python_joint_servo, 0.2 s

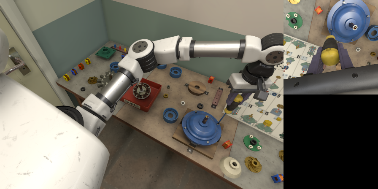R joints 0 105 79 77 77 104 68, 678 -369 1026, -1 1 -100, -53 85 1, 30. Torso joints 575. Base. Camera 199 -266 1499, 54 34 -77, 53 -85 -1
arm.servo_j([-0.001, 1.837, 1.380, 1.345, 1.341, 1.819, 1.184])
arm.gripper.move(0.030)
torso.move(0.575)
base.move(0.000, 0.000, 0.000)

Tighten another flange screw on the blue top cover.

arm.servo_j([0.000, 1.841, 1.396, 1.343, 1.331, 1.806, 1.718])
arm.gripper.move(0.020)
